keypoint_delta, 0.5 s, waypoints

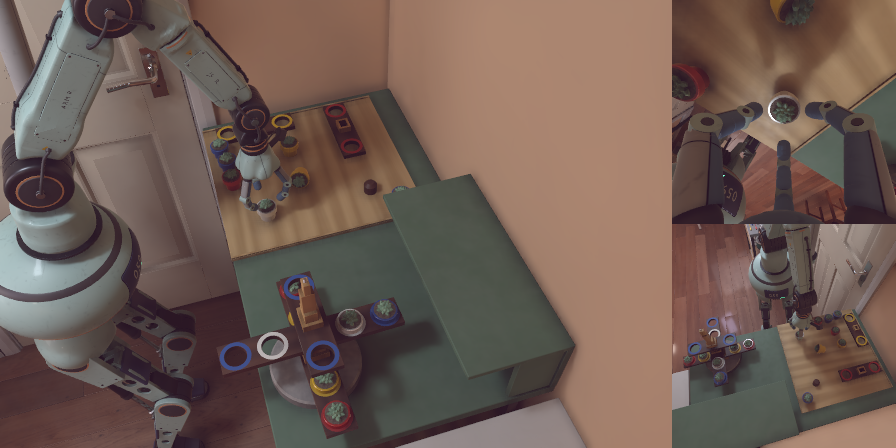R -205 1048 985, 0 100 0, 47 0 -89, 56, tips 0 -36 147, 31 18 147, -31 17 146. Base. Camera 1130, -3 76 65, 100 4 0

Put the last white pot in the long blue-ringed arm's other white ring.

R501535500507500488494500511t500507500i493496500m506497501
